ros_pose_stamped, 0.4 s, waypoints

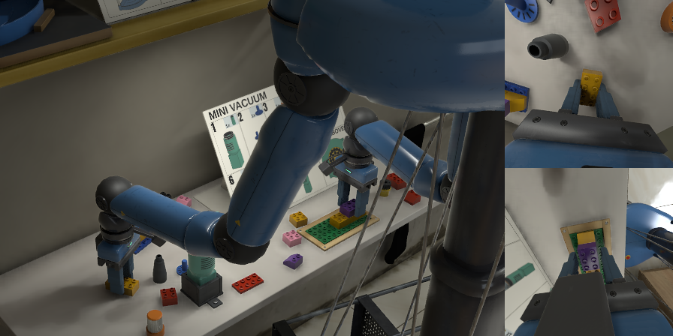R 370 -261 43, 0 0 -100, -100 1 0, 44. L 509 297 18, 1 0 -100, -47 88 0, 30. Base. Camera -613 960 1132, 62 -57 -54, -66 -75 3
right_pose: {position: {x: 0.3698, y: -0.2608, z: 0.0434}, orientation: {x: 0.705, y: -0.709, z: 0.001, w: 0.000}}
right_gripper: {position: 0.0444}
left_pose: {position: {x: 0.5090, y: 0.2965, z: 0.0183}, orientation: {x: -0.243, y: 0.970, z: -0.001, w: 0.002}}
left_gripper: {position: 0.0304}
base: {forward: 0.0000, left: 0.0000, turn_left: 0.000}

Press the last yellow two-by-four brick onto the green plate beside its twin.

right_pose: {position: {x: 0.3703, y: -0.2608, z: 0.0639}, orientation: {x: 0.704, y: -0.710, z: 0.001, w: 0.002}}
left_pose: {position: {x: 0.5088, y: 0.2944, z: 0.0421}, orientation: {x: -0.243, y: 0.970, z: -0.001, w: -0.001}}
left_gripper: {position: 0.0183}
base: {forward: 0.0001, left: 0.0000, turn_left: 0.000}
